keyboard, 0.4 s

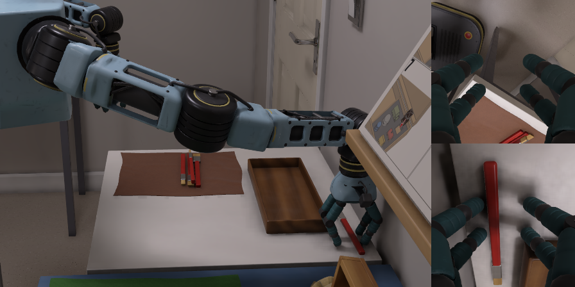R 268 663 1183, 0 100 0, -100 0 -10, 38, tips 19 -27 131, 19 28 132, -19 28 131, -19 -26 131. L -275 578 1730, 0 100 0, 73 0 68, 39, tips 19 27 131, 19 -28 131, -19 -28 131, -19 27 131. Base. Camera 678, 0 37 93, 100 -1 0

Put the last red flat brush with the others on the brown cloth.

R> x14 thumb 0 6 0 index 0 -5 0 middle 0 -5 0 ring 0 6 0 L> x1
